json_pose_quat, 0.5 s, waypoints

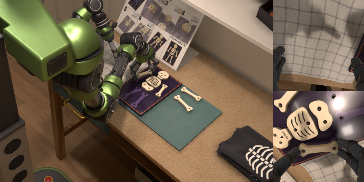R 621 -39 861, 7 2 -100, -93 38 -5, 70, tips 0 -43 145, 12 44 147, -12 44 146. L 540 140 913, -1 0 -100, 9 -100 0, 126, tips 0 75 145, 12 -74 147, -12 -74 147. Base. Camera -484 -903 2248, 53 43 -73, 69 -72 7
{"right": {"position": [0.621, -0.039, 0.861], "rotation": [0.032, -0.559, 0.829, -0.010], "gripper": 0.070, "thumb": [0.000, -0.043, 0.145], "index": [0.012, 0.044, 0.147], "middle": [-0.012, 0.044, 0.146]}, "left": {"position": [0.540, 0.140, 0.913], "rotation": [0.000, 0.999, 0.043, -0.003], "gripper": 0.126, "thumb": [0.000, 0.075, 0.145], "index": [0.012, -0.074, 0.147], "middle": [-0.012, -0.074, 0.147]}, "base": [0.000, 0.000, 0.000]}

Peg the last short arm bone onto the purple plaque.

{"right": {"position": [0.621, -0.030, 0.857], "rotation": [0.002, -0.612, 0.791, -0.003], "gripper": 0.056, "thumb": [0.000, -0.029, 0.143], "index": [0.012, 0.032, 0.146], "middle": [-0.012, 0.032, 0.145]}}
